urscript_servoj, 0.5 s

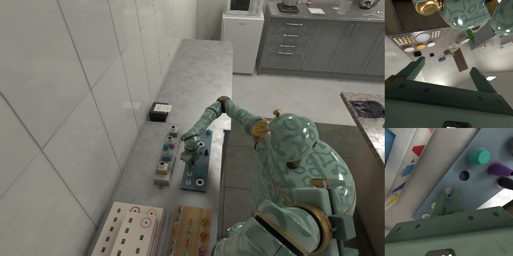R joints 78 72 -78 123 -134 103 71, 408 -323 852, 0 0 -100, -79 -62 0, 14. L joints 118 4 9 83 -132 -144 32, 183 264 1436, -84 -25 -48, -5 -84 54, 110. Torso joints 258. Base. Camera 483 421 1846, -8 -72 -69, -99 11 0
servoj([1.3543, 1.2495, -1.3646, 2.1509, -2.3412, 1.7952, 1.2439]) # right
rq_move(224) # right
servoj([2.0527, 0.0781, 0.1492, 1.4530, -2.2980, -2.5189, 0.5540]) # left
rq_move(0) # left
set_torso([0.258])
set_base([0.000, 0.000, 0.0000])

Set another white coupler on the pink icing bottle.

servoj([1.4649, 1.2722, -1.3319, 2.1354, -2.2922, 1.9182, 1.0651]) # right
rq_move(234) # right
set_base([0.000, 0.000, -0.0001])
